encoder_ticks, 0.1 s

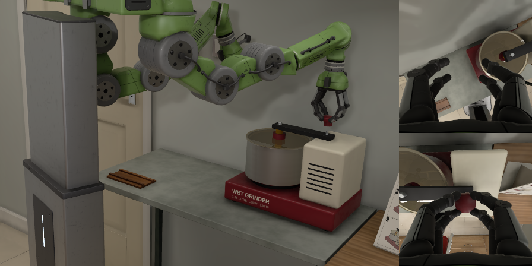R joints 1 58 36 13 129 136 -160, 694 -211 334, -1 0 -100, 30 -95 0, 16, tips 20 -15 145, 18 17 145, -18 15 145, -18 -16 145. L joints -8 5 83 47 125 141 -145, 613 129 399, 42 -5 -91, -13 -99 0, 58, tips 19 37 146, 18 -38 147, -18 -37 147, -18 37 147. Torso joints 754. Base. Camera -639 -1288 784, 58 76 -30, 80 -60 3
2062,2705,2453,2200,3514,3597,227,16,20,-15,145,18,17,145,-18,15,145,-18,-16,145,1962,2104,2989,2582,3468,3655,400,58,19,37,146,18,-38,147,-18,-37,147,-18,37,147,754,0,0,2048

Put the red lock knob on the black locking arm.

2064,2692,2444,2223,3523,3588,236,1,18,17,125,19,-28,113,-17,-29,115,-17,27,116,1962,2102,2998,2573,3472,3651,403,58,19,38,146,18,-37,146,-18,-38,147,-18,37,147,753,0,0,2048
